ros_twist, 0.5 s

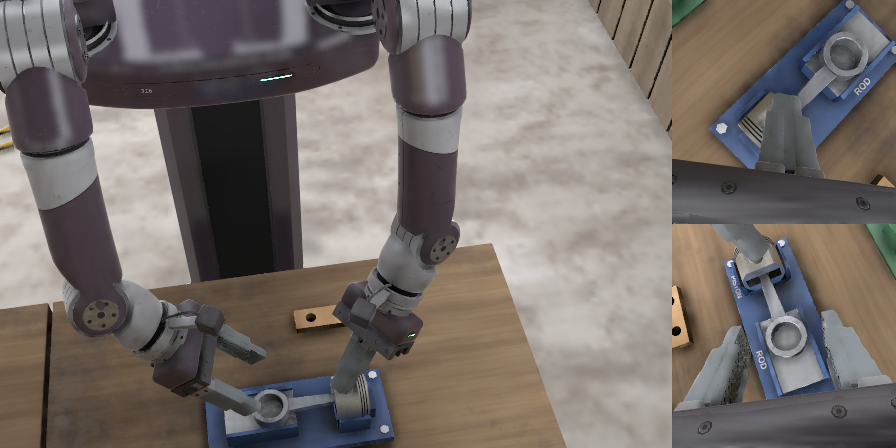R 476 -13 125, 14 67 -73, 98 -20 0, 60. L 477 105 90, 35 -49 -80, -81 -59 0, 0. Base. Camera 1012 4 1052, -63 11 -77, 17 99 0

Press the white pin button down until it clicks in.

right_twist: {linear: {x: -0.002, y: 0.001, z: 0.001}, angular: {x: 0.00, y: 0.00, z: 0.00}}
right_gripper: {position: 0.060}
left_twist: {linear: {x: -0.043, y: 0.059, z: 0.147}, angular: {x: 0.00, y: 0.00, z: 0.00}}
left_gripper: {position: 0.064}
cmd_vel: {linear: {x: 0.000, y: 0.000}, angular: {z: 0.000}}
